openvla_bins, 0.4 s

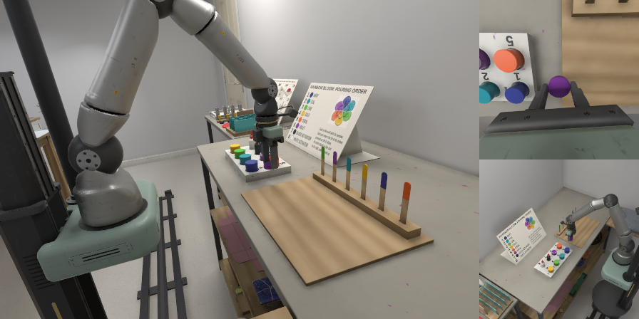R 97 10 847, 11 94 33, 35 27 -90, 44. Base. Camera 383, -11 -94 -33

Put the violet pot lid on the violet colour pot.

126 97 199 128 128 128 71 128 128 128
